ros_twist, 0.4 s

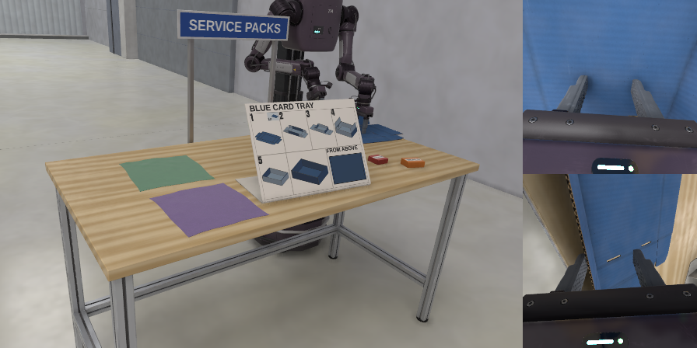R 331 -139 77, 56 -10 -82, 81 -13 57, 61. L 460 12 15, 0 0 -100, -99 17 0, 59. Base. Camera 1780 -1538 533, -75 55 -37, 57 82 7

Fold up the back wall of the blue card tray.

right_twist: {linear: {x: 0.032, y: -0.006, z: 0.006}, angular: {x: 0.00, y: 0.00, z: 0.00}}
right_gripper: {position: 0.060}
left_twist: {linear: {x: 0.000, y: 0.000, z: 0.000}, angular: {x: 0.00, y: 0.00, z: 0.00}}
left_gripper: {position: 0.060}
cmd_vel: {linear: {x: 0.000, y: 0.000}, angular: {z: 0.000}}
